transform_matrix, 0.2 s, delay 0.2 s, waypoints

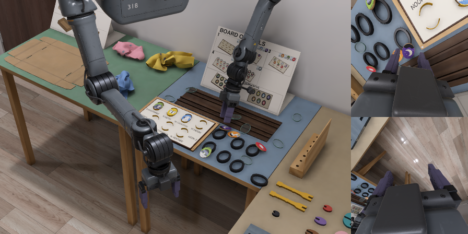R 537 -183 247, 0 0 -100, 0 -100 0, 94. L 92 320 60, 18 -31 -93, -93 24 -26, 49. Base. Camera 1437 -554 1361, -70 33 -63, 43 90 0
right matrix: 1.000 0.000 0.000 0.537 0.000 -1.000 0.000 -0.183 0.000 0.000 -1.000 0.247; gripper: 0.094
left matrix: -0.307 -0.934 0.184 0.092 -0.920 0.242 -0.308 0.320 0.243 -0.264 -0.934 0.060; gripper: 0.049
base: 0.000 0.000 0.000

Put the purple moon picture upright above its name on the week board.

left matrix: -0.251 -0.949 0.190 0.095 -0.931 0.183 -0.316 0.323 0.265 -0.256 -0.929 0.052
